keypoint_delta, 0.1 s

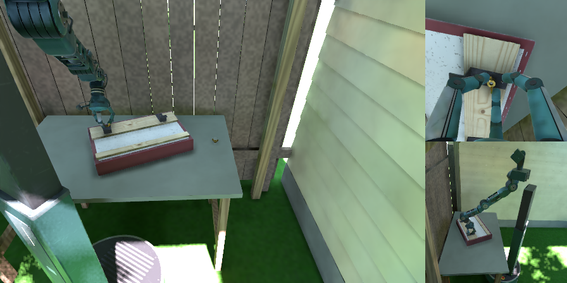R -525 706 1081, 0 100 0, -14 0 99, 28, tips 0 -23 153, 19 11 152, -19 11 152. Base. Camera 819, 3 59 81, 100 -5 0

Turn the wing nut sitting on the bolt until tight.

R505499504477501506521501492t500501500i500500500m500500500 B500500500
